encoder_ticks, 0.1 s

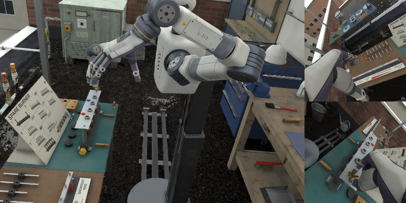R joints 36 61 -49 104 99 -69 -64, 441 -244 1031, 0 1 -100, -3 100 1, 4, tips 15 33 124, 15 60 126, 7 44 65, -10 43 58, -22 41 53. L joints 40 125 -14 94 125 -79 -5, 348 535 1495, 0 0 -100, -100 0 0, 96, tips 15 12 123, 21 -106 124, 4 -106 125, -13 -107 122, -28 -104 102. Torso joints 881. Base. Camera 371 1211 1832, -16 -84 -52, -99 13 10
2461,2743,1496,3232,3175,1263,1316,4,15,33,124,15,60,126,7,44,65,-10,43,58,-22,41,53,2500,3469,1890,3116,3467,1147,1994,96,15,12,123,21,-106,124,4,-106,125,-13,-107,122,-28,-104,102,881,0,0,2048

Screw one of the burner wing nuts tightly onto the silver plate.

2453,2741,1494,3227,3171,1270,1308,0,16,41,122,17,53,124,7,44,65,-11,43,57,-22,41,53,2500,3469,1890,3116,3467,1147,1994,96,15,12,123,21,-106,124,4,-106,125,-13,-107,122,-28,-104,102,881,0,0,2048
